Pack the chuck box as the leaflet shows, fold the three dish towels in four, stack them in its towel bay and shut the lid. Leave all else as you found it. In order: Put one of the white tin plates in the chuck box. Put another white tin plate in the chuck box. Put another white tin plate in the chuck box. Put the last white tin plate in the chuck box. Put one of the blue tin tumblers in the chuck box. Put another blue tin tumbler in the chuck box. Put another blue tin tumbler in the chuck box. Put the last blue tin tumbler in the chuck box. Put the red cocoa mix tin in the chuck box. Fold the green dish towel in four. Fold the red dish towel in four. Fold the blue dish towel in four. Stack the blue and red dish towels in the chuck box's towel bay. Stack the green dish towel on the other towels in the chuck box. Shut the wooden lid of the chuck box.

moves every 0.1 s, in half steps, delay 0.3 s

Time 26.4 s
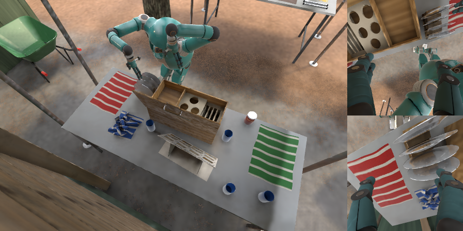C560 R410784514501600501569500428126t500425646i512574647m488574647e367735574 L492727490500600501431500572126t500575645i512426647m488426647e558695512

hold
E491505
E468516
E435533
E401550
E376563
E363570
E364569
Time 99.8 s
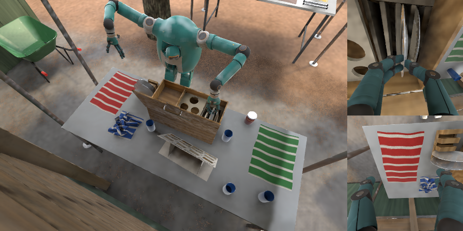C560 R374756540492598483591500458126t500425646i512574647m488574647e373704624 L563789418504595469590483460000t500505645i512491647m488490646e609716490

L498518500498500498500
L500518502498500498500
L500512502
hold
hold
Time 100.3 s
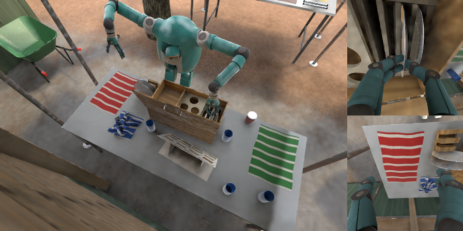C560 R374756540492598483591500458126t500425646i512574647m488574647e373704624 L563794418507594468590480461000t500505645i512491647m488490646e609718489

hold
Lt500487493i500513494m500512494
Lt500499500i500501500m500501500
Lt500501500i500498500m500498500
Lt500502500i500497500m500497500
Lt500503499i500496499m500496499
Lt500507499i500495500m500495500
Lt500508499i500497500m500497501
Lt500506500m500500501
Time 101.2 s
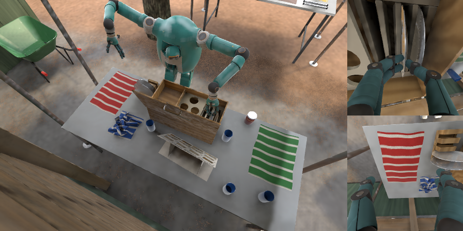C560 R374756540492598483591500458126t500425646i512574647m488574647e373704624 L563795418507594468590480461003t500508646i512489647m488488646e608719489

Lt500502500
hold
hold
hold
hold
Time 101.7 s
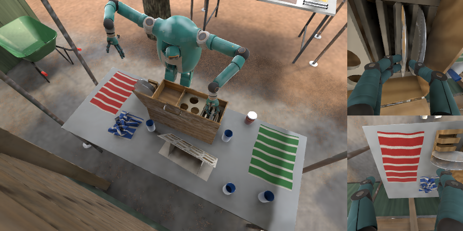C560 R374756540492598483591500458126t500425646i512574647m488574647e373704624 L563795418507594468590480460013t500516645i512485647m488486646e608719488

L500502500
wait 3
L498478502
L495454503
L493444503
L495450503
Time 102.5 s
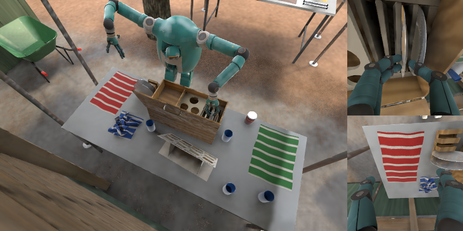C560 R374756540492598483591500458126t500425646i512574647m488574647e373704624 L563795418507594468590480461013t500516645i512485647m488486646e608719488

L498470502
L498490502
hold
hold
L472482521500508500500t500505500i500495500m500495500
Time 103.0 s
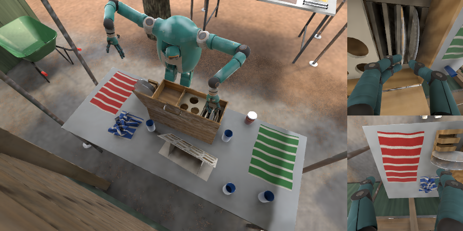C560 R374756540492598483591500458126t500425646i512574647m488574647e373704624 L562784419507594468590480460013t500516645i512485647m488486646e609715490

L442462542502516500500t500508500i500492500m500491500
L430452552502518500500
L427456554502518502500i500495500
L426462552504522503500
L426470552504526501500
L421482553502530500500e477492480
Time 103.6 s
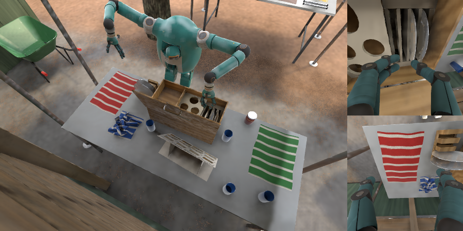C560 R374756540492598483591500458126t500425646i512574647m488574647e373704624 L551777427504595468586480452026t500522645i512479647m488479646e608714490

L418492552500532502500
L419498553502534502500
L420498551502536500500
L420500551502536500500
L420502551500534500500
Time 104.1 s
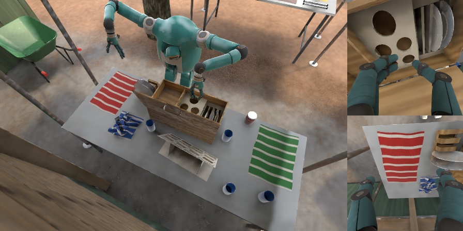C560 R374756540492598484591500458126t500425646i512574647m488574647e373704624 L530771441495595469571482432029t500524645i512477647m488477646e603712485

L418500550500534500500e449502467
L418500550502536500500
L420500549502536502500
L422504549502536502500
L420500549500534502500
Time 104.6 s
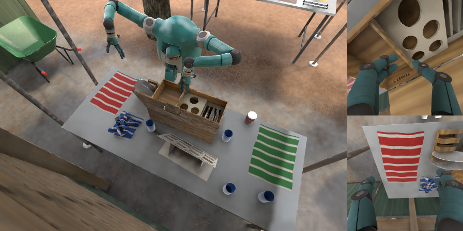C560 R374756540492598483591500458126t500425646i512574647m488574647e373704624 L508771455486595473545482413029t500524645i512477647m488477646e591714476

L420500551500534500500
L418500550500536500500e423502476
L420500549500536500500e424500482
L420500549500534502500e423504486
L420500551500534502500
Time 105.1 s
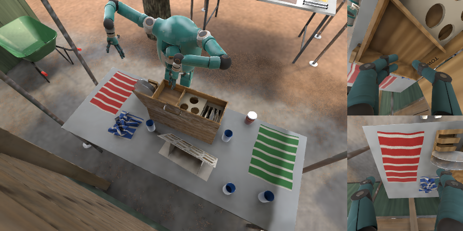C560 R374756540492598483591500458126t500425646i512574647m488574647e373704624 L486771468478595479514482403029t500524645i512477647m488477646e573716468

L418506550502534500500
L418512550502530500500
L420522551500524502500
L422530549500520502500
L424536549500518502500
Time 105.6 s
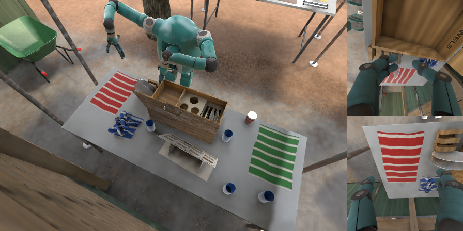C560 R374756540492598483591500458126t500425646i512574647m488574647e373704624 L464771482473595488482483403029t500524645i512477647m488477646e551718464

L424538549500516502500
L424540547500514500500
L429536544500512500500e426518525
L456522529500508502500e456508517
L486508510
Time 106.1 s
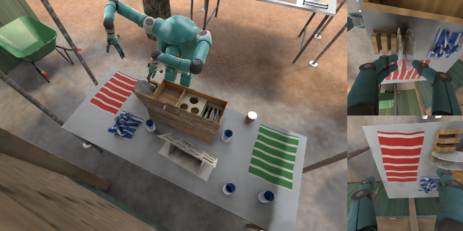C560 R374756540492598483591500458126t500425646i512574647m488574647e373704624 L443780495471595494464483408029t500524645i512477647m488477646e528724467

hold
hold
L496514501
L491526503502500500500
L490534500
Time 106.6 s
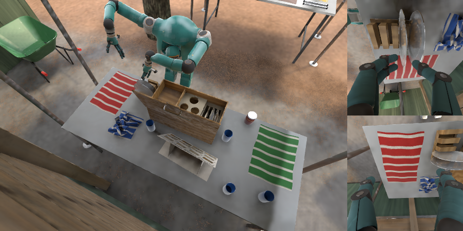C560 R374756540492598483591500458126t500425646i512574647m488574647e373704624 L433785501470595495458482411029t500524645i512477647m488477646e517726471

L492532499
L494532497500500502500
L496530497
L498520500
hold
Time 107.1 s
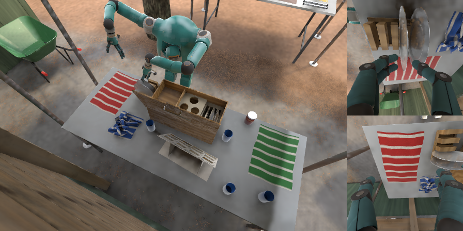C560 R374756540492598483591500458126t500425646i512574647m488574647e373704624 L431791501470595496458483411029t500524645i512477647m488477646e516731471

hold
hold
Lt500496500i500505500m500505500
hold
Lt500496500i500505500
Lt500496500i500505500m500505500
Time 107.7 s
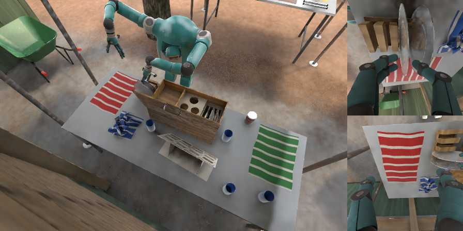C560 R374756540492598483591500458126t500425646i512574647m488574647e373704624 L431796501469595496458483411029t500524645i512477647m488477646e516733471

Lt500496500i500505500m500505500
Lt500496500i500505500m500505500
Lt500496500i500505500m500505500
Lt500496500i500505500m500505500
Lt500496500i500505500m500505500
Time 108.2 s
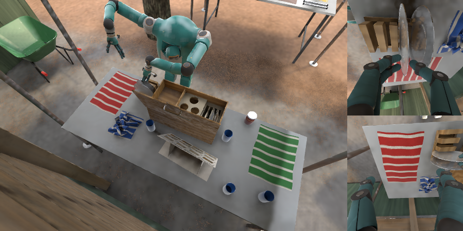C560 R374756540492598483591500458126t500425646i512574647m488574647e373704624 L431796501469595496458483411015t500517645i512485647m488484647e516733471

Lt500496501i500506500m500505500
L500502500t500496501i500506500m500505500
Lt500496500i500505500m500505500
Lt500495497i500504498m500504498
Lt500484491i500512493m500511494
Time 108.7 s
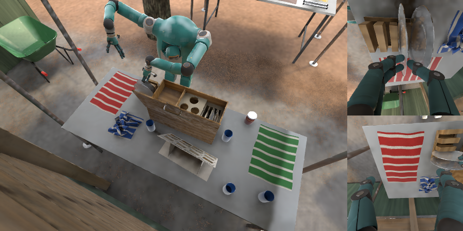C560 R374756540492598483591500458126t500425646i512574647m488574647e373704624 L431796501469595496458483411003t500512646i512492647m488491647e516733471

Lt500474485i500519489m500518490
Lt500473483i500521488m500520489
L500498500
Lt500474484m500520489
hold
hold
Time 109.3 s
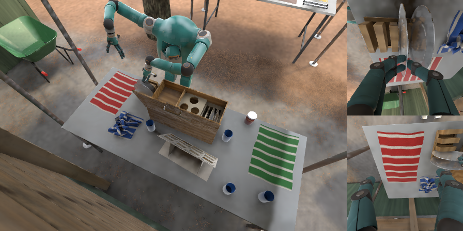C560 R374756540492598483591500458126t500425646i512574647m488574647e373704624 L431796501469595496458483411000t500509645i512494646m488494646e516733471

hold
hold
L500498500
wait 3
L500486500
L498472500
L498466500
L500464500
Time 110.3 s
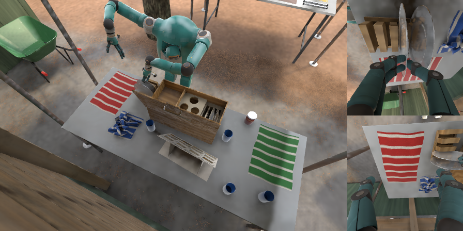C560 R374756540492598483591500458126t500425646i512574647m488574647e373704624 L431796501469595496458483411000t500509644i512494646m488494646e516733471

L500456500
L500446498
L500432498
L500420498500500498500
L500412500
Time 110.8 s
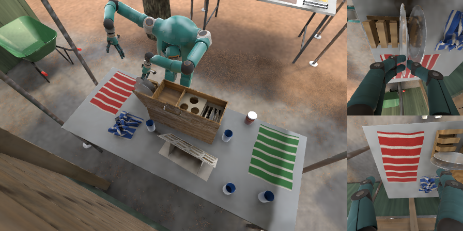C560 R374756540492598483591500458126t500425646i512574647m488574647e373704624 L430787501469595496458483411000t500509644i512494646m488493646e516728471

L500410500
L498412498
L499412496
L500410498
L503412496498498500500
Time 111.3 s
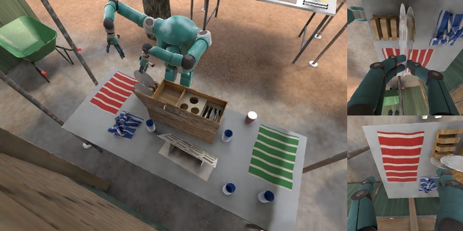C560 R374756540492598483591500458126t500425646i512574647m488574647e373704624 L430765501470595496458483411000t500509644i512494646m488493646e516716472

L516420489498492500500
L534432478500486500500
L555452467500480500500
L570470460500476500500
L575480456500472500500
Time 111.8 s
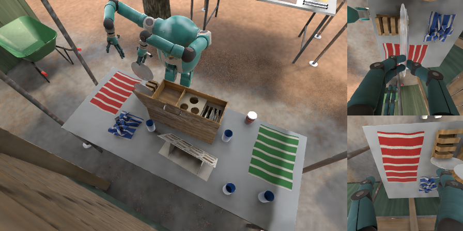C560 R374756540492598483591500458126t500425646i512574647m488574647e373704624 L432742500470595495460483410000t500509644i512494646m488493646e517704475

L573486454500470500500
L571492454500470498500
L571496454500470498500
L570500451500468498500
L570500451500468498500
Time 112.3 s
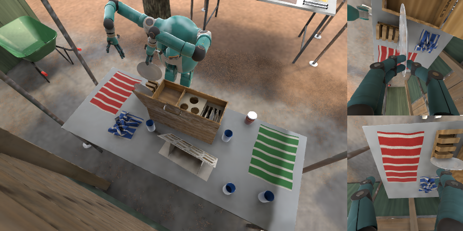C560 R374756540492598483591500458126t500425646i512574647m488574647e373704624 L449733489471595488483482403000t500509644i512494646m488493646e534699471

L568500451500468500500
L567500453500468500500e566496504
L570500451500470498500e564496507
L568500451498470498500e560498507
L567502453500468498500
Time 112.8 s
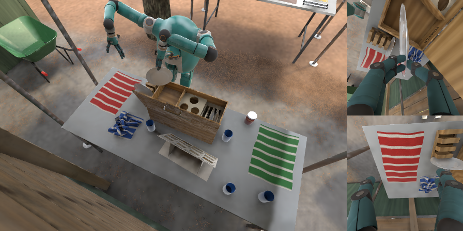C560 R374756540492598483591500458126t500425646i512574647m488574647e373704624 L469733476476595481512483402000t500509644i512494646m488493646e552699469

L567502453500468500500
L568496451498468500500
L570500451500470498500
L568502451500470498500
L568500451500468500500
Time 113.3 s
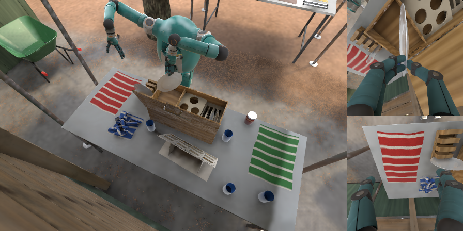C560 R374756540492598483591500458126t500425646i512574647m488574647e373704624 L487733463483595474540483410000t500509644i512494646m488493646e569700471

L567500453500468500500
L567500453498468500500
L568500451498468498500
L570500451500470498500
L570502451500472500500e535500520
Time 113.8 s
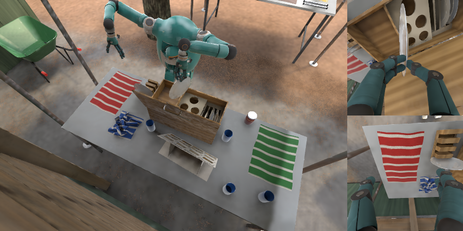C560 R374756540492598483591500458126t500425646i512574647m488574647e373704624 L506733450491595471564483425000t500509644i512494646m488493646e582701475

L572502452500474500500
L575504455500480502500
L577508457500488502500
L579508457500492502500
L578508459502494502500
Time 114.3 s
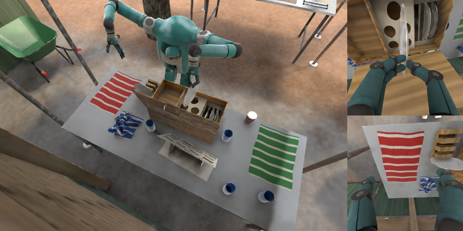C560 R374755540492598483591500458126t500425646i512574647m488574647e373704624 L525734437499595470582483445000t500509644i512494646m488493646e592702480

L576512461502494502500
L571518464500494502500
L554532473500496500500
L533546484500498500500
L514554492
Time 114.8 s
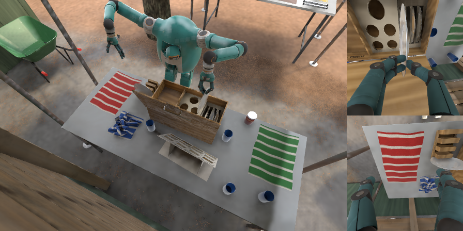C560 R374756540492598483591500458126t500425646i512574647m488574647e373704624 L546737425499596471587486452000t500509644i512494646m488493646e602705487

L504554499
L500554502
L500550502
L500532502
hold
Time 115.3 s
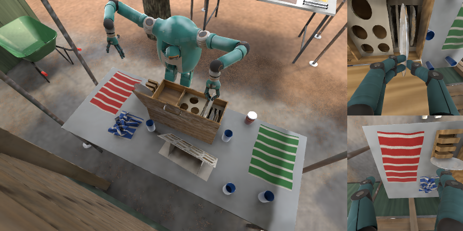C560 R374756540492598483591500458126t500425646i512574647m488574647e373704624 L554749421499596471588487454000t500509644i512494646m488493646e606708490

hold
hold
L500508500500496500500
L500518500500494500500
L500522500500494498500
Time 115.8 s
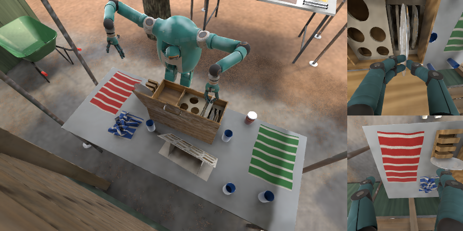C560 R374756540492598483591500458126t500425646i512574647m488574647e373704624 L554756421499596471588487454000t500509644i512494646m488493646e607710490

L500522502500496498500
L500524502
L500526502500498500500
L500526500
L500526500
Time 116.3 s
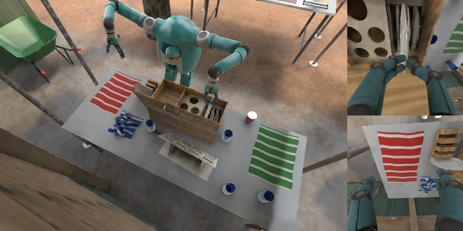C560 R374756540492598483591500458126t500425646i512574647m488574647e373704624 L554761421501596471590486458000t500509644i512494646m488493646e607711490

L500528502e502498502
L500528502
L500524500
L500528500t500475485i500522488m500521488
L500526500
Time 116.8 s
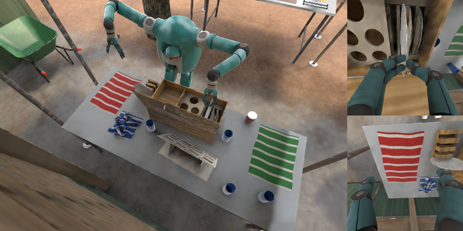C560 R374756540492598483591500458126t500425646i512574647m488574647e373704624 L555768421502596471590486459000t500509644i512494646m488493646e608712490

L500528502
L500526502
L500526502
L500526500
L500528500
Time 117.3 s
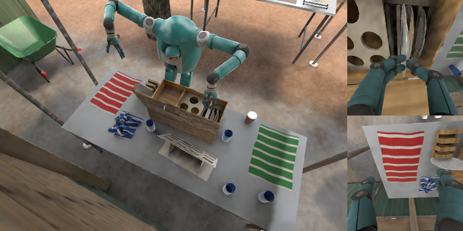C560 R374756540492598483591500458126t500425646i512574647m488574647e373704624 L555776421502596471590486459000t500509644i512494646m488494646e608713489

L500526502
L500524502498500500500
L500520500
L498518500498500498500
L498518502
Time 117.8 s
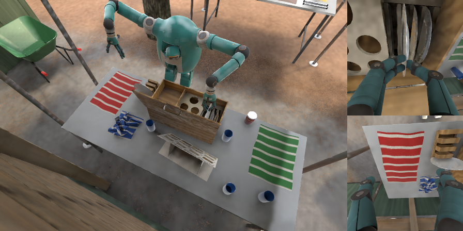C560 R374756540492598483591500458126t500425646i512574647m488574647e373704624 L555783422502596471590486459000t500509644i512494646m488493646e608715489

L498520502498500498500
L500518502499500496500
L500518502
L500518502498500498500
L500520500498500498500
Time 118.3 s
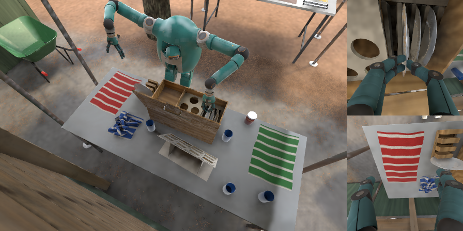C560 R374756540492598483591500458126t500425646i512574647m488574647e373704624 L554789421504595469590483459000t500509644i512494646m488493646e607717488

L498520500498500498500
L498516500499500496500
L498508502
hold
hold
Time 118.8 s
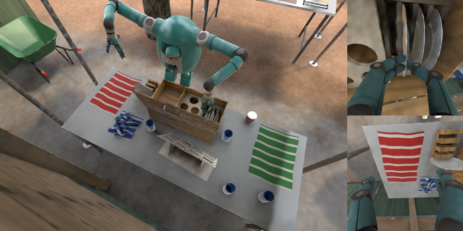C560 R374756540492598483591500458126t500425646i512574647m488574647e373704624 L554794422506595468589480459000t500509644i512494646m488494646e606719486

L498502502t500487494i500511495m500511495
Lt500499500i500501500m500501500
Lt500501500i500499500m500498500
Lt500502500i500497500m500497500
L500502500t500503499i500496499m500496499
Li500496500m500496500
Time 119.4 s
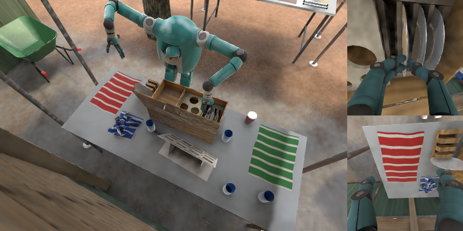C560 R374756540492598483591500458126t500425646i512574647m488574647e373704624 L554795422508594468589479459000t500511645i512494647m488493646e606720485

Lt500502499
hold
Li500497500m500498500
Lt500500501i500497500m500498501
Li500497500m500498501
Lt500500501m500498501
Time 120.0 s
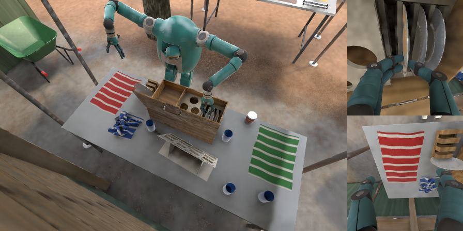C560 R374756540492598483591500458126t500425646i512574647m488574647e373704624 L554796422508595468589479459009t500515644i512489646m488489646e605720485

hold
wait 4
L498478502
L495456503
L495444503
L495450503
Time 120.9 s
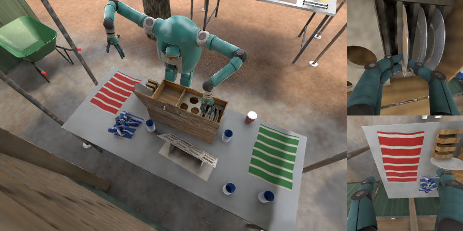C560 R374756540492598483591500458126t500425646i512574647m488574647e373704624 L554795422508595468589479459012t500515645i512486646m488486647e606720485

L496470501
L498490502500500500500
hold
hold
L472480521500506502500t500504500i500496500m500496500
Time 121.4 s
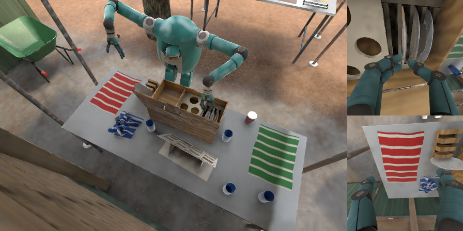C560 R374756540492598483591500458126t500425646i512574647m488574647e373704624 L553784423508595468589479459012t500515645i512486646m488486647e606716487

L444462543502514502500t500509500i500491500m500491500e494482499
L432454553502518502500
L429456554502518502500
L428462552502520502500
L422468549502524502500
L421482545502530502500
